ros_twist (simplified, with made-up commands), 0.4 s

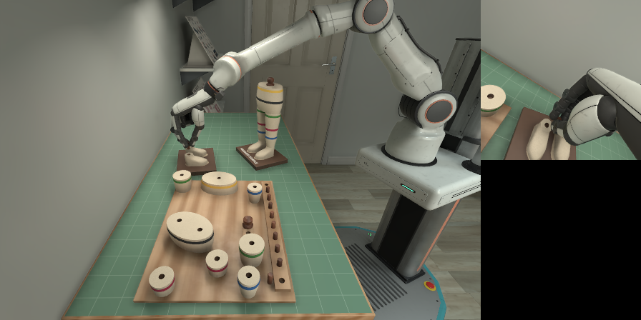R 767 -338 109, 7 -3 -100, 89 -44 7, 0, tips 22 56 176, 34 73 178, 9 77 177, -15 61 80, -31 59 72. Base. Camera 910 464 492, -34 -80 -50, -92 39 1

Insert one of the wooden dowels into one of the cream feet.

twist: {linear: {x: 0.002, y: 0.015, z: -0.020}, angular: {x: 0.00, y: 0.00, z: 0.00}}
gripper: {position: 0.000}
thumb: {thumb_x: 0.000, thumb_y: 0.000, thumb_z: 0.000}
index: {index_x: 0.000, index_y: 0.000, index_z: 0.000}
middle: {middle_x: 0.000, middle_y: 0.000, middle_z: 0.000}
ring: {ring_x: 0.000, ring_y: 0.000, ring_z: 0.000}
little: {little_x: 0.000, little_y: 0.000, little_z: 0.000}
cmd_vel: {linear: {x: 0.000, y: 0.000}, angular: {z: 0.000}}
